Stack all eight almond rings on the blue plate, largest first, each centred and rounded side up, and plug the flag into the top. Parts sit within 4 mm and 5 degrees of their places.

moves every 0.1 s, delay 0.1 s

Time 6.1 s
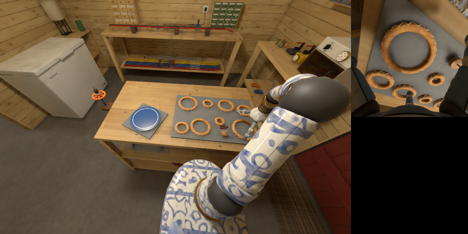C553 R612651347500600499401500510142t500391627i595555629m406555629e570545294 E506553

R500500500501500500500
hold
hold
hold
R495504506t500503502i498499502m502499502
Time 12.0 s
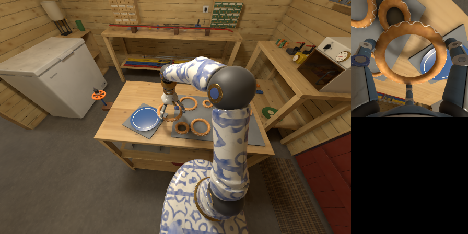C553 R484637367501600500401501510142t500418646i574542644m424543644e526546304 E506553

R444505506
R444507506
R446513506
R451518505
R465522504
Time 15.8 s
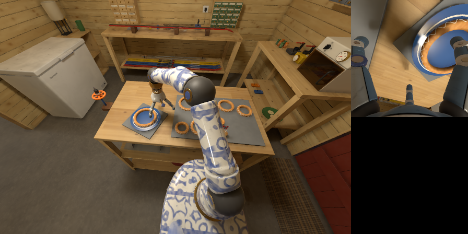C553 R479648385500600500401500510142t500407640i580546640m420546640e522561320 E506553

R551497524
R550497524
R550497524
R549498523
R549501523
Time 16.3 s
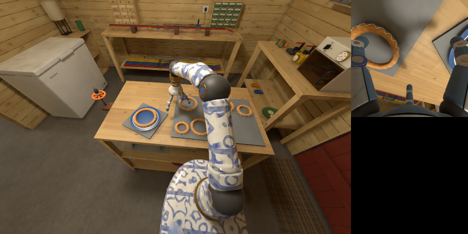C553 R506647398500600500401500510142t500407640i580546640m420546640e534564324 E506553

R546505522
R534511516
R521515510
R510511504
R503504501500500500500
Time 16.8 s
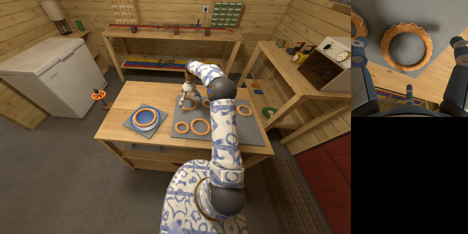C553 R524652406500600500401500510142t500407640i580546640m420546640e540570329 E506553

hold
hold
hold
hold
R500511500500500499500t500505503i496498503m504498503
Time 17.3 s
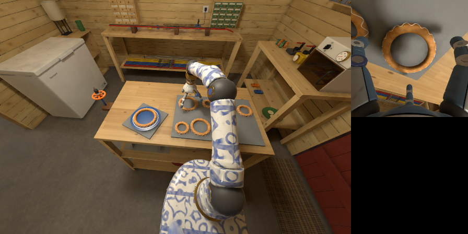C553 R524652406500600500401500510142t500407640i580546640m420546640e540570329 E506553

R501521500
R500523501i496498503m504498503
R500518500t500501500
R500510499t500504501i493496503m507496503
Rt500499499i499499500m501499500
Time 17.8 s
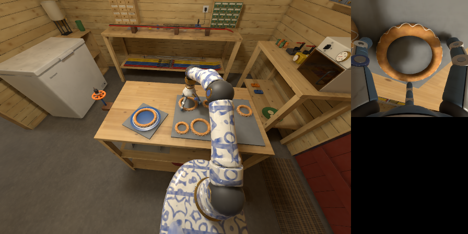C553 R524661406501600500401501510142t500414643i573542645m427542645e540573331 E506553

Rt500501501i496497502m505497502
Rt500499501i503501499m497501499
Rt500501501i493496502m506496502
Rt500506503i492496502m508496502
Rt500512503
Rt500513502i498499501m506497501
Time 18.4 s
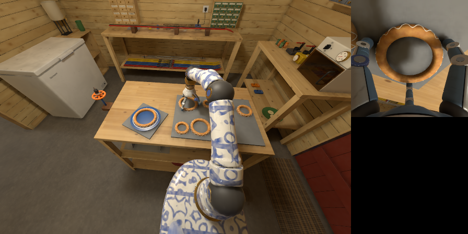C553 R524661406501600500401501510142t500419646i568539646m432539646e540573331 E506553

Rt500510501m501500501
Rt500499501i491495502m508495502
Rt500501503i485491504m513491504
Rt500503503m514491504
Ri488494503m513494503
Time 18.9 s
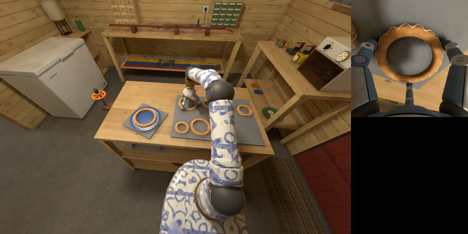C553 R524661406501600500401501510139t500420647i566537647m433537647e540573331 E506553

Rt500507502m512496502
hold
Rt500506502
Rm512495503
R500499500
R499493500
R496485499
R485479493
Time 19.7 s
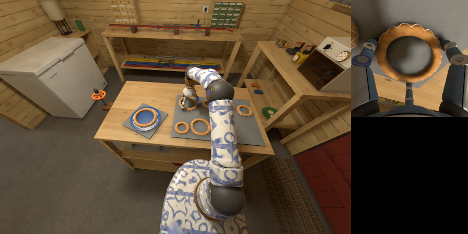C553 R524658406501600500401501510138t500421648i566537647m434537646e540572330 E506553

R472477487
R460481481
R453487478
R450492477
R449493476
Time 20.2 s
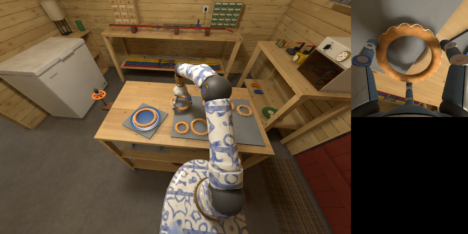C553 R500650395501600500401501510138t500421648i566537647m434537646e531564324 E506553

R449494476
R450494477
R450494477
R451494477i488496503m512495503
R451494476
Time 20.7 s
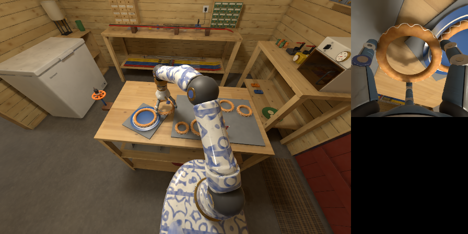C553 R476647384501600500401501510138t500421648i566537647m434537646e518561319 E506553

R450495477
R451496477
R454499478
R464505483
R475509488
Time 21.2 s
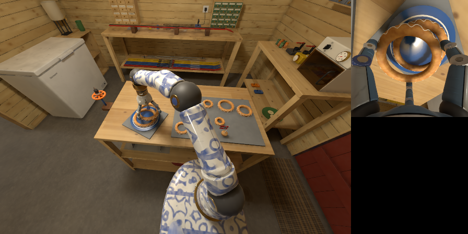C553 R452646373501600500401501510138t500421648i566537647m434537646e506565316 E506553

R487507494
hold
hold
Rt500504501m513495503
R501500500
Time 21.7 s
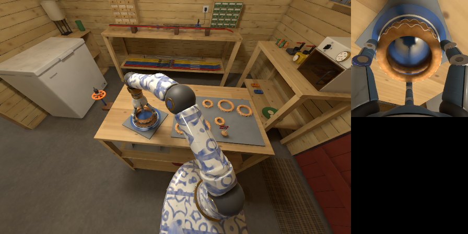C553 R448648371501600500401501510138t500421647i566537647m434537646e504566316 E506553

R501507500500500501500
R501513500
R501514500
R500511500
R500506500
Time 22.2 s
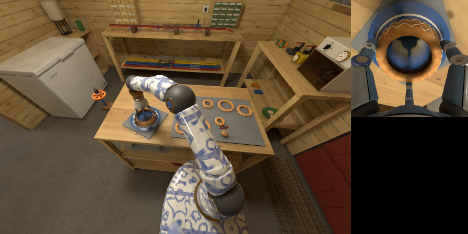C553 R448654371500600500401500510138t500420647i566537647m434537647e504567317 E506553

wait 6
R500501500t500503501i492496502m508496502
R500502500t500501501i498499501m502499501
Rt500499500i501500500m499500500
Rt500499500i501501500m499501500
Rt500498500i501501500m499501500
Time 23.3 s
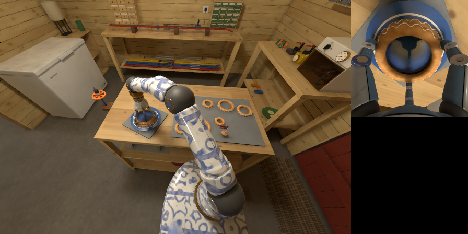C553 R448654371500600500401500510141t500418647i568538646m433537646e503568317 E506553

R501499500t500498499i502501500m498502500
R501493500t500495497i506504498m493505498
R504486499i506504498m493505498
R518481497t500498499
R533481494m499501499
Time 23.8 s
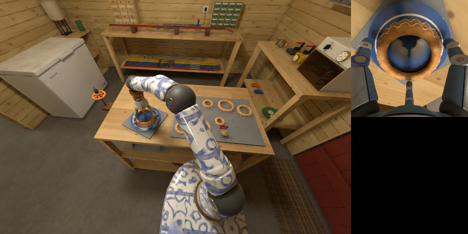C553 R450651371500600500401500510142t500413644i574542645m426542645e507564315 E506553

R545486491t500501500
R550492489
R553496489
R555498490
R555499490
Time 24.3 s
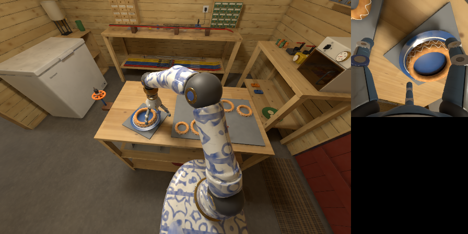C553 R478646366500600501401500510142t500414644i575542644m426543644e523549307 E506553

R555499489
R554499489
R554499490
R554499490
R555499490
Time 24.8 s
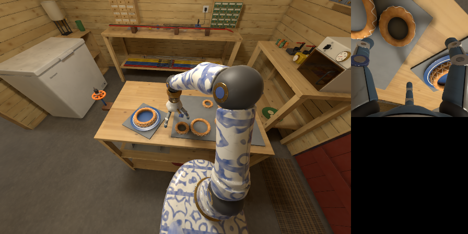C553 R504646360500600500401500510142t500414644i575542644m426543644e536540297 E506553

R554499490
R553500490
R553503490
R549507490
R536512492
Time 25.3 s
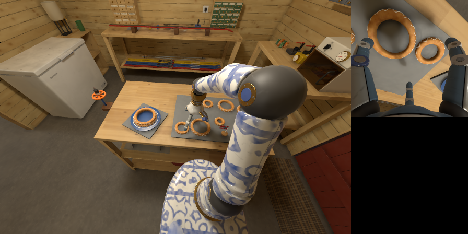C553 R535647354500600500401500510142t500414644i575542644m426543644e544537289 E506553

R522515496
R511511499
hold
R500500499
hold
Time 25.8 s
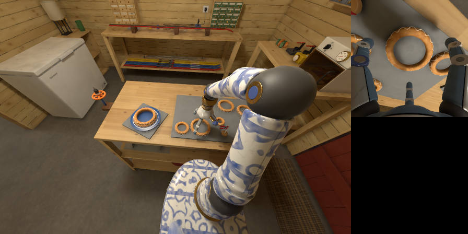C553 R541651353500600500401500510142t500414644i575542644m426543644e546537291 E506553

R500501500t500504502i498499501
R500511501t500505502i496498502m502499502
R499521501500500499500
R499523501i497499501m503499502
R500518500t500499500i497499502m501499501
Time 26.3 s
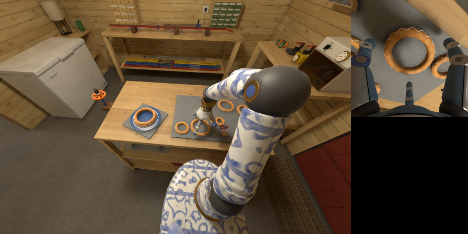C553 R541658353501600500401501510142t500419646i571541646m427542646e547540295 E506553

R500510499t500502501i492496503m506497502
R500503500t500500501i499500500m502499500
Rt500504502i497498501m504498502
Rt500500499i503502499m499500500
Rt500501499i500500499m502499500
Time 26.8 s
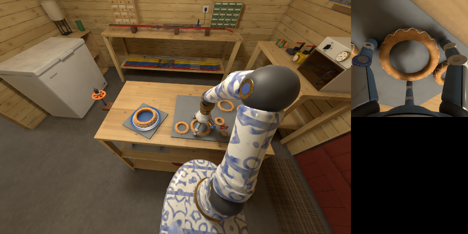C553 R541661354501600500401501510142t500421648i568539648m431540647e547541297 E506553

Rt500506499i495497499m507496499
Rt500512500i491495499m509495499
Rt500512500i491495499m509495499
Rt500507500i501500500m499500500
Rt500498501i496497502m505497502
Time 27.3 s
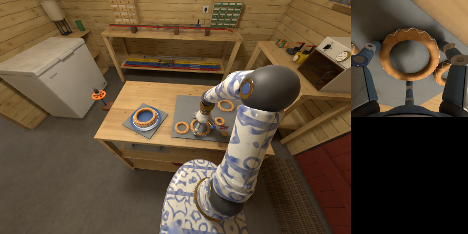C553 R541661354501600500401501510128t500430646i563537646m437537646e547541297 E506553

Rt500501502i490493503m511493503
Ri488493503m512493503
Rt500504501i490496502m510495502
Ri491497502m509497502
Rt500505501
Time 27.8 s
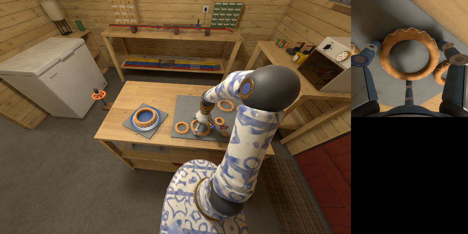C553 R541661354501600500401501510126t500428647i562534647m438535647e547541297 E506553

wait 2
R499493500
R496485500
R484479503
R471476506m508496501
R458480509
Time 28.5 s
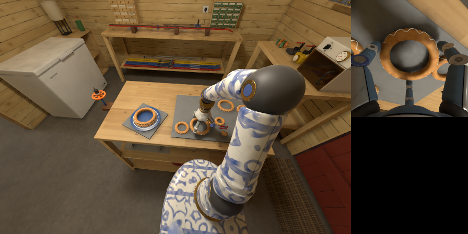C553 R537654354501600500401501510126t500428648i562534647m439535647e544538293 E506553

R450486509
R447491510
R446492510
R446493510
R446493510
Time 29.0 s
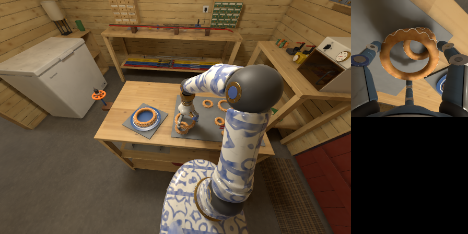C553 R510648359502600500401502510125t500428648i562534647m439534647e535541298 E506553

R446493510
R446493510
R447493510
R447493510
R447493510
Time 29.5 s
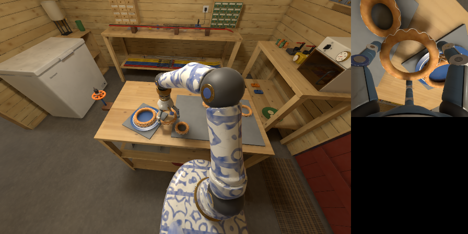C553 R478644365502600500401502510125t500428648i562534647m439534647e523549307 E506553

R447494510
R448495510
R450498509
R460504507
R473509505
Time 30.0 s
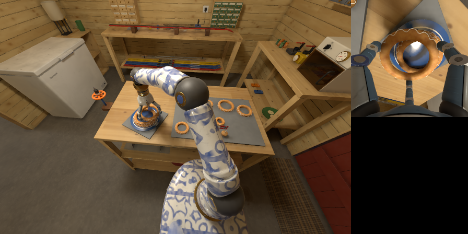C553 R454642370502600500401502510125t500428648i562534647m439534647e507562314 E506553

R488506503
hold
hold
hold
R500507501500500501500
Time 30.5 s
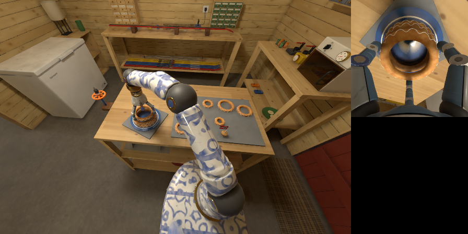C553 R449644371501600500401501510125t500428648i562534647m439534647e505565315 E506553

R500514501i492496501
R500515501
R500511500
R500506499
hold
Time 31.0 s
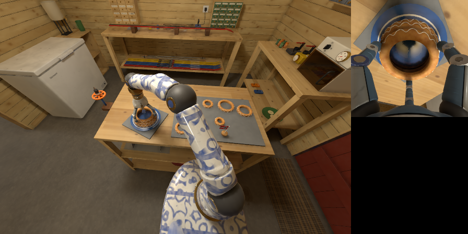C553 R448650371500600500401500510125t500428648i562534647m439534647e504566317 E506553

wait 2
R500501500t500502501i496498501m504498501
R500502501t500501500i499500500m499500500
Rt500499500i501501500m499501500
Rt500498500i501501500m499501500
Rt500497500i502501500m499501500
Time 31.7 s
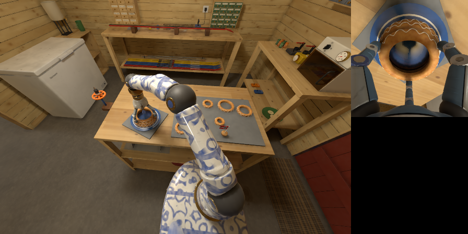C553 R448651371501600500401501510129t500427647i563535647m437535647e504567317 E506553

R501499500t500497500i502501500m498501500
R501493500t500494499i505503500m495503500
R504486500t500496499i504503500m496503500
R517482503m497503500
R531482506500499500500i501501500
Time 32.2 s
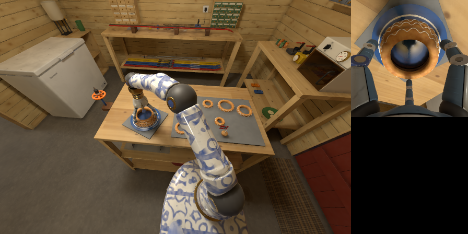C553 R452646372500600500401500510142t500421647i568539647m432539647e507564316 E506553

R543487509i500501500
R549494510500498500500
R553499510500498500500
R553500510500498500500
R553501511500498499500e523490496
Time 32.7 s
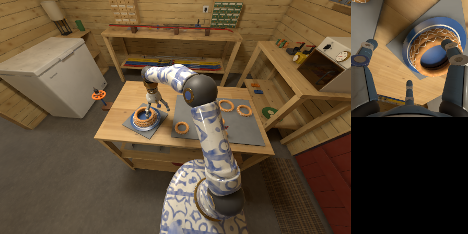C553 R475643376500600501400500507142t500420646i569540646m431540647e522555314 E506553

R553501511500497499500e521492497
R553501511
R553501510499498500500
R553501510500497500500
R553500511500497499500
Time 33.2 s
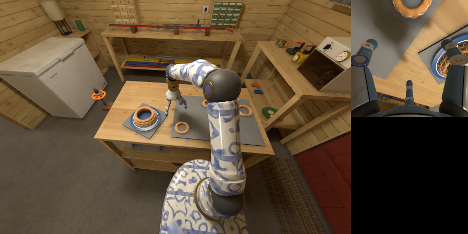C553 R503643382500600500400500503142t500420646i569540646m431540647e535551313 E506553

R553500510500497499500
R552501510500497500500
R552501510500497500500
R553501511
R553502511500498499500
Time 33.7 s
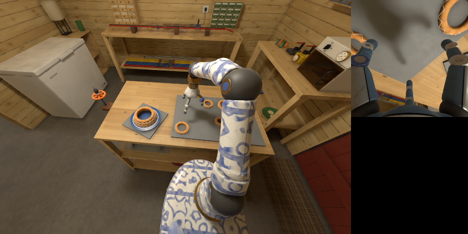C553 R534644388500600500400500497142t500420646i569540646m431540647e547552314 E506553

R553501511500497499500
R553501510500497499500
R552501510500498500500
R552501510500498500500
R553501511500498500500
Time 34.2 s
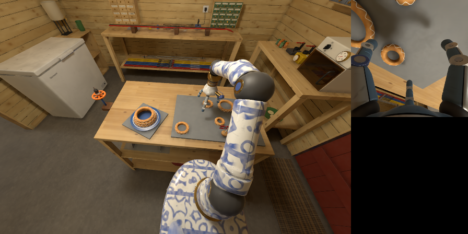C553 R562644393500600499400500492142t500420646i569540646m431540647e558557317 E506553

R553502511500498499500
R552503510501498499500
R551506510
R547509509
R535514507
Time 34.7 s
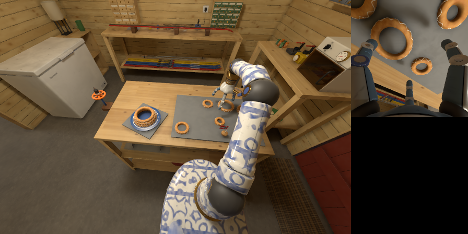C553 R589647399500600499401500489142t500420646i569540646m431540647e570569322 E506553

R522516504
R510511502
hold
hold
hold
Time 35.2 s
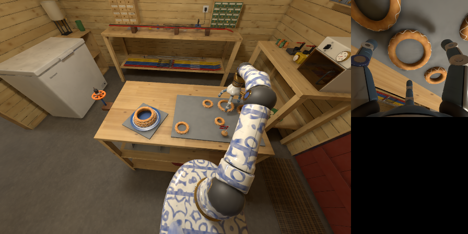C553 R596652400501600500401501489142t500420646i569540646m431540647e573574324 E506553

hold
R500510500t500504500i497498500m503499500
R500520501t500506500i496497500m504497500
R500522501t500502501i498499501m502499501
R499517500t500505502i494496502m506496502
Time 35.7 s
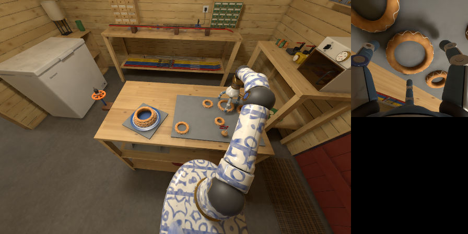C553 R596658400501600500401501489134t500425647i565537647m434538647e573576325 E506553

R499510499t500499500i499500500m501500500
Rt500503501i495497501m505497501
Rt500505501i492495502m508495502
Rt500506501i491495502m509495502
hold
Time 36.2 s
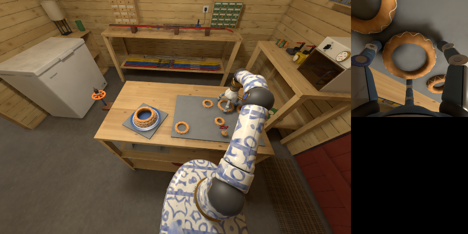C553 R595660400501600500401501489123t500430648i560534648m440535648e574576325 E506553

Rt500503500i493496501m507496501
Rt500503500i493496500
Ri493496500m506497500
Rt500503500i493496500m507496500
Rt500504500i493496500m508496500
R501501500499500500500t500505499i492496500m507496500
Rt500506499i492495500m508496500
